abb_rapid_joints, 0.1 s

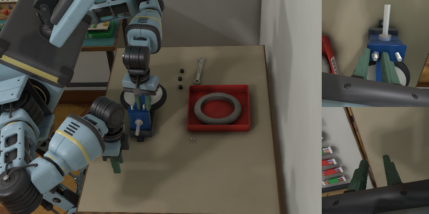R joints 138 79 -91 134 -77 99 -124, 359 -339 167, 0 0 -100, 1 100 0, 30. L joints 132 9 -94 106 -81 86 -4, 396 -33 125, 0 0 -100, -98 20 0, 22. Torso joints 345. Base. Camera 679 -1379 1322, -12 74 -66, 99 9 -9
T_ROB_R: MoveAbsJ [137.9,78.9,-91.0,133.6,-76.9,98.9,-123.5], vmax, fine, tool0;
T_ROB_R: g_MoveTo 29.7;
T_ROB_L: MoveAbsJ [131.6,8.9,-93.5,106.3,-80.7,85.6,-4.5], vmax, fine, tool0;
T_ROB_L: g_MoveTo 21.8;
Set_torso [344.5];
Set_base [0.0,0.0,0.0];

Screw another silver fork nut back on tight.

T_ROB_L: MoveAbsJ [132.9,9.0,-94.8,106.7,-80.1,83.8,24.5], vmax, fine, tool0;
Set_base [0.2,0.1,0.0];
